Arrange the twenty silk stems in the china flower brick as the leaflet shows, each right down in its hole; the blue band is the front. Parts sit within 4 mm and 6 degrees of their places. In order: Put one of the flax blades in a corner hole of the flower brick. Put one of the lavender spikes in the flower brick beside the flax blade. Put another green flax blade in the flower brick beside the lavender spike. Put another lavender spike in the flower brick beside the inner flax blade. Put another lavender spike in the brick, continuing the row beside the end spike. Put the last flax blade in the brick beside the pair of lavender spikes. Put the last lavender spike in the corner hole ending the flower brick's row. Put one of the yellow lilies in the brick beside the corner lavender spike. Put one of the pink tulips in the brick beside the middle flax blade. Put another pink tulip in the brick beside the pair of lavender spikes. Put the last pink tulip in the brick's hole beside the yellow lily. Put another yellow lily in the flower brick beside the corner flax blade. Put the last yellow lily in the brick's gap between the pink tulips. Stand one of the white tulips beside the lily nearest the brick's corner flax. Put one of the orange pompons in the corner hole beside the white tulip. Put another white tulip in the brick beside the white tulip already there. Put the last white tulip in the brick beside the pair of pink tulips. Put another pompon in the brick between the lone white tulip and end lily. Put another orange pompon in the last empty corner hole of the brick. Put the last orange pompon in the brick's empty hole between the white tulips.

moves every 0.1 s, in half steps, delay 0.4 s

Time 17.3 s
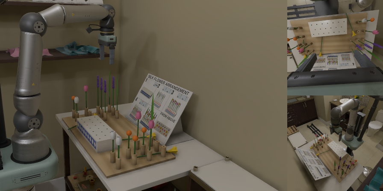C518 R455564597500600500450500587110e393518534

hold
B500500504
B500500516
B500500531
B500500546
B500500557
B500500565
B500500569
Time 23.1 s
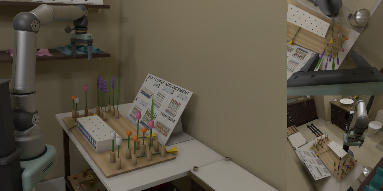C518 R421567627502600504411500545094e383518543

R587534519518450498500
R584538521519450501500
R580542521518450503500
R573546522518450503500
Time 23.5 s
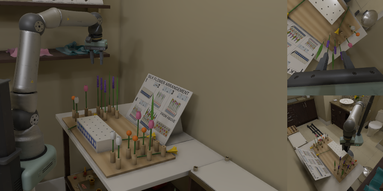C518 R441574631502599517401500511039e387520548

R551552523514456503500
R528558522509464504500
R503568525506480502500
R492574527
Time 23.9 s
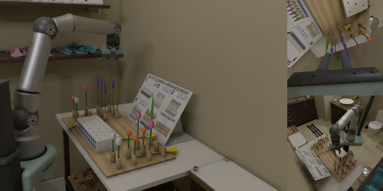C518 R460583636491595529404499474032e398524557

R485562522
R490544515
R495522507
hold
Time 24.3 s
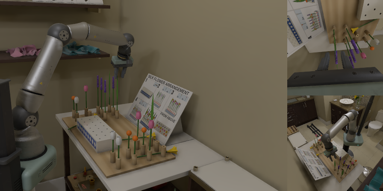C518 R467596641481593532414500450032e409530565

hold
hold
R500500500500500500468
hold
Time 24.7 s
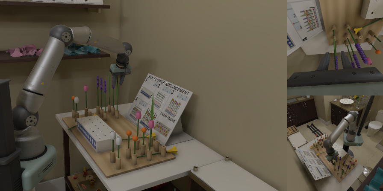C518 R465606644481593532414500450032e409531567

hold
hold
R500498500
R499488502
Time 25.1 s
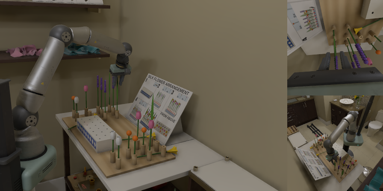C518 R464606644481593532414500450012e409531567

R501476503
R502462501
R500450500
R500438500
R499436497
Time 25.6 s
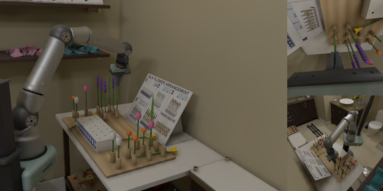C518 R465605644481593532414500450002e409531567

R494456489
R485480477
R474488457
R463486440
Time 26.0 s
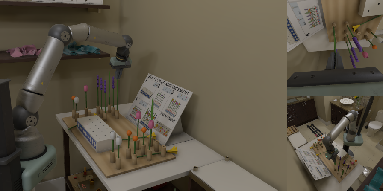C518 R465594645481593532414500450002e409530566

R455482430
R449480428
R442478430
R437480432
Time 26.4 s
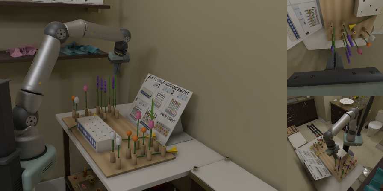C518 R462588639481593533414500450002e405527561

R439486437
R445492444
R461498458
R475504475
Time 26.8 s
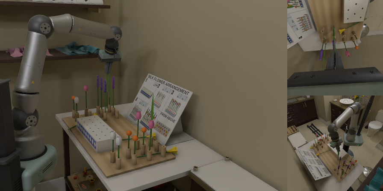C518 R450583624481593533414500450002e393520546

R489516489
R497526497
R500522500
R500514500
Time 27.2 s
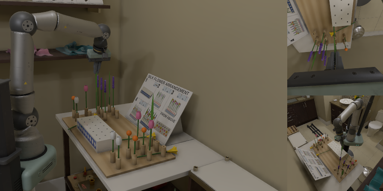C518 R439581611481593533414500450002e382518533

R500506500
hold
hold
R502512501
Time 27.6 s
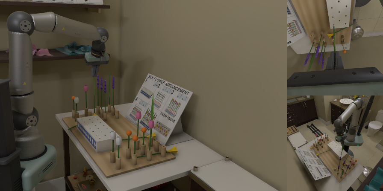C518 R437586610481593532414500450002e382517532

R502526501
R502530501
R500526500
R500534500
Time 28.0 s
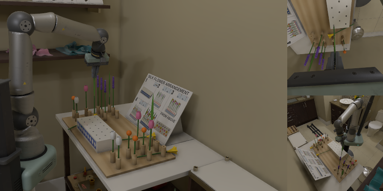C518 R437586610481593532414500450002e382517532

R500542500
R501542503
R500536504
R500528504
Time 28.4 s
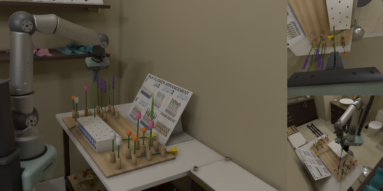C518 R438592610481593532414500450002e383518533

R501516503
hold
R502502501
hold
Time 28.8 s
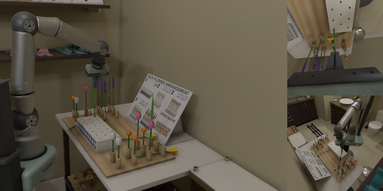C518 R438601611481593532414500450002e384518535

hold
R500502500500500500510
R500502500500500500505
hold
hold
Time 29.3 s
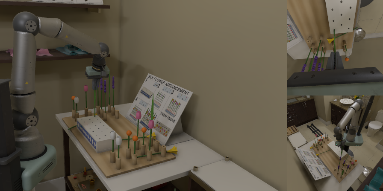C518 R438603611480593532414499450002e385518536

hold
hold
R500500500500500500526
hold
hold
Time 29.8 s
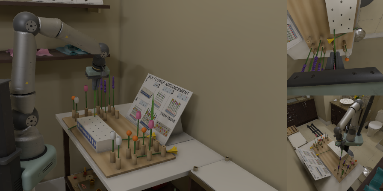C518 R438603611480593532414499450004e385518536

hold
R500498500
R504484495
R507466488
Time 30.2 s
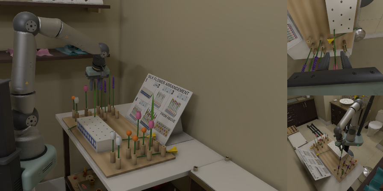C518 R438603611480593532414499450030e385518536

R513442479
R516428476
R519436484
R524454499
R532474521
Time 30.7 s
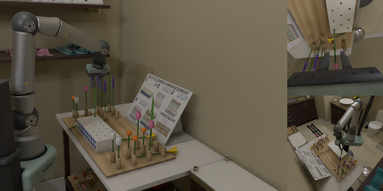C518 R439598609480593532414499450030e384518535

R537494543
R535518559
R528534569501500498500
R518542569
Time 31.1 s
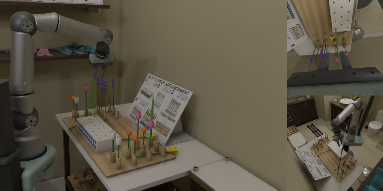C518 R444585607481593532414499450030e384518533

R509544564
R502534548
R499530536
R493548529
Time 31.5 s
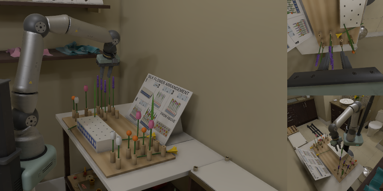C518 R451590621481593532414500449030e392520544

R489570528
R487564521
R490542515
R494522509
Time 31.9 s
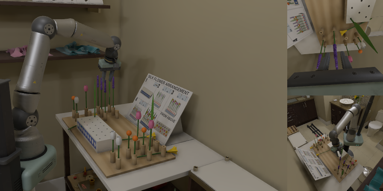C518 R451598631481593532414500449030e397522552

hold
hold
hold
R501500498500500500480
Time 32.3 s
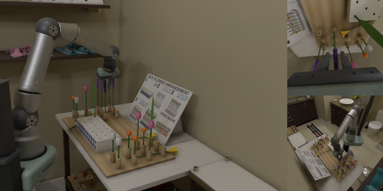C518 R449610635481593532414500450030e399524557

hold
hold
hold
R500498500
R500488500
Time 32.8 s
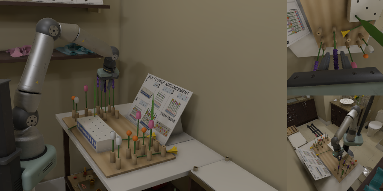C518 R449610635481593532414500449019e399524557

R500476500
R498462499
R500450500
R500438500
R501436498
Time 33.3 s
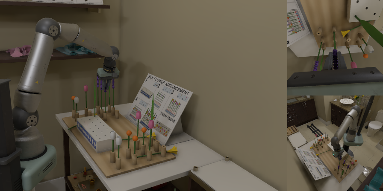C518 R449609635481593532414500450013e399524557

R497448486
R497464471
R497468449
R496470429
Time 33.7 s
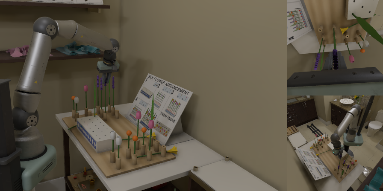C518 R449599635481593532414500450013e397523554

R495476416
R492484411
R484492416
R478498425
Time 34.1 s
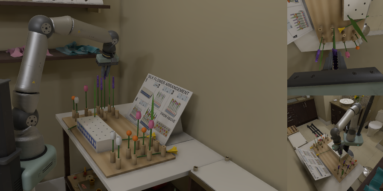C518 R448589628481593532414500450013e394521548

R479504444
R485510466
R493518484
R500526496
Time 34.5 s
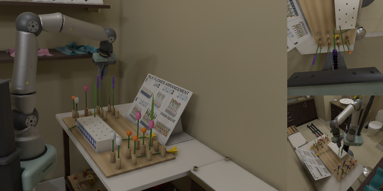C518 R446585610481593533414500450013e386518536

R502522501
R500514500
R500506500
hold
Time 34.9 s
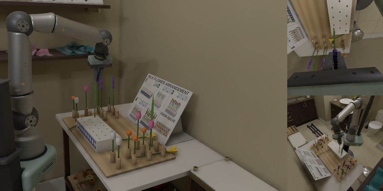C518 R443588601481593533414500450013e381517530

hold
hold
R499512497
R497524497
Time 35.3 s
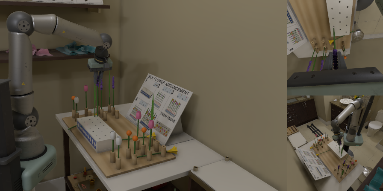C518 R443591601481593532414500449013e382517531

R499528497
R501526498
R500516500
hold
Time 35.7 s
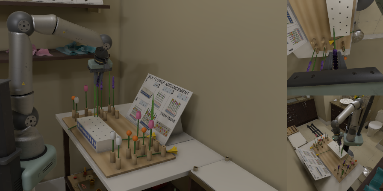C518 R443593601481593532414500450013e382517531

R500500500
hold
R500502500
R499518502
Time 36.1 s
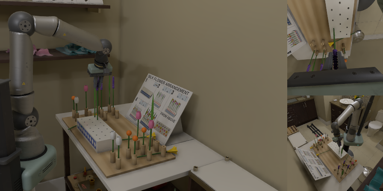C518 R443597601481593532414500449013e383518532

R501536503498498499500
R502542505497498501500
R502538505
R503526503
R503514503
R501508503
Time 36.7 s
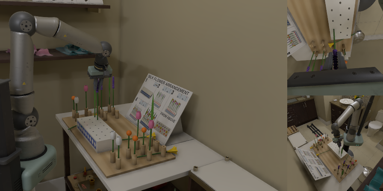C518 R443601601481593532414500449013e384518533

hold
R500502500
hold
R500502500500500500503
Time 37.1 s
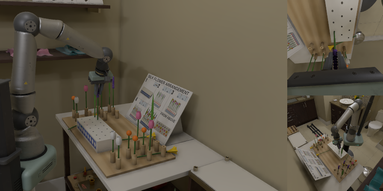C518 R443607602480593531414499449013e386518536

hold
hold
hold
R500498500500502500513
hold
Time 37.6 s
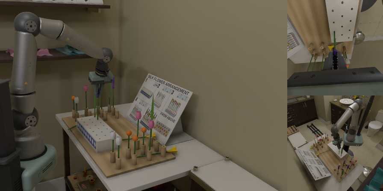C518 R443608602480593531414499449016e386518536

R501498498
R504484495
R507464488
R513436477
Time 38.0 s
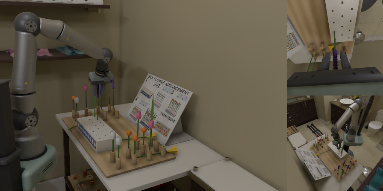C518 R443608602481593531414499449029e386518536

R519416475
R515434495
R512464524
R514482562
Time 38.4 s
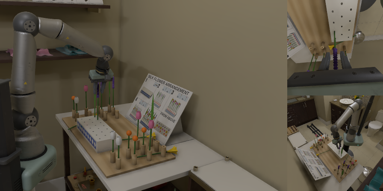C518 R444604601481593531414499450029e385518535

R515484586
R515488598
R515490603502500501503
R514494607
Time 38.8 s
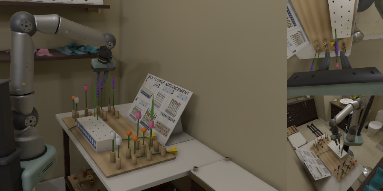C518 R448590600481593531414499450029e384518533

R512498606501500498500
R510500605
R511502603
R511506603
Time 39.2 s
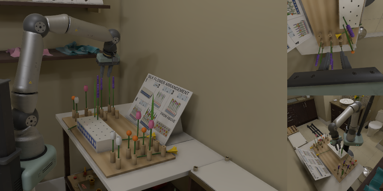C518 R451587620480593531414499449032e393520546

R507512602503500499500
R501524584
R498536564
R491554544
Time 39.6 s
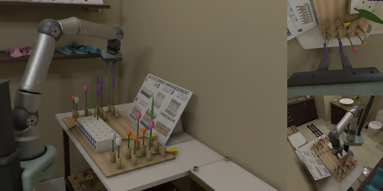C518 R453587644481593531414499449032e401526561

R485572533
R487564523
R492544514
R495522507
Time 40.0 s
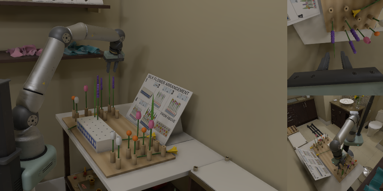C518 R454592662481593531414500449032e407534574

hold
hold
hold
R501500498500500500468
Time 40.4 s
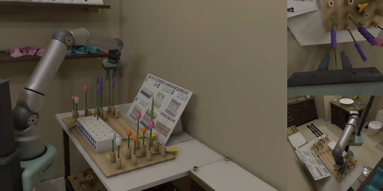C518 R451605668481593532414500449032e408537578

hold
hold
hold
R500494500
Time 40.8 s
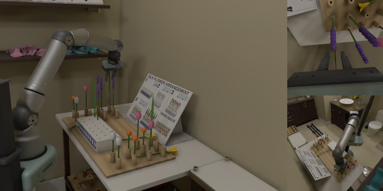C518 R451606668481593532414500449031e408537578

R500484500
R500468500
R500454500
R500442500
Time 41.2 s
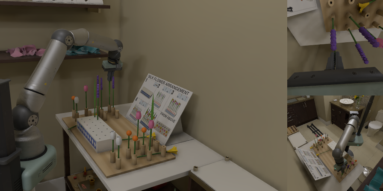C518 R451606668481593532414500449002e407537578

R502436501
R499434491
R495438474e484484481
R493448448
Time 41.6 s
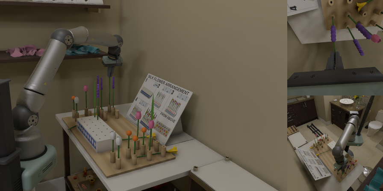C518 R451598668481593532414500449002e407536578

R492462422
R498472402
R505482396
R513492396
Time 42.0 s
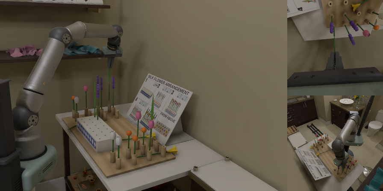C518 R450584664481593532414500449002e406534575

R518496395
R516496394
R513498396
R507498395
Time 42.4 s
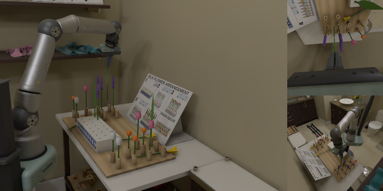C518 R451579643481593532414500449002e400525561

R498496396
R487498398
R477502401
R475510417
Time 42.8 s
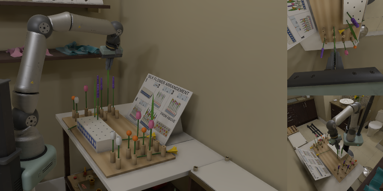C518 R454578620481593532414500449002e394521547

R478520442
R486528471
R494532489
R499526497
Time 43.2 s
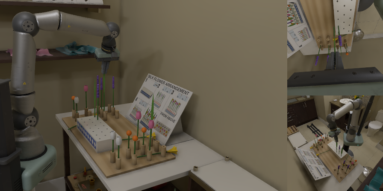C518 R451578598481593532414500449002e385518534

R502518501
R500510500
hold
R500500500
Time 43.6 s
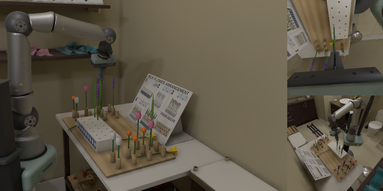C518 R448584592481593532414500449002e381517529

hold
hold
R501512503
R500524504
R499528502
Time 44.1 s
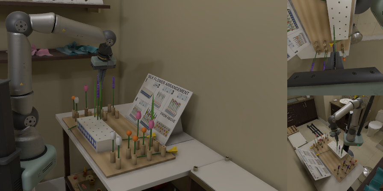C518 R448586592481593532414500449002e381517529

R498528499
R500536500
R499544502
R500542504
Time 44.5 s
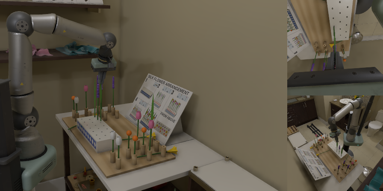C518 R448590592481593532414500449002e382517530

R502536507
R502526507
R500516504500500500500
hold
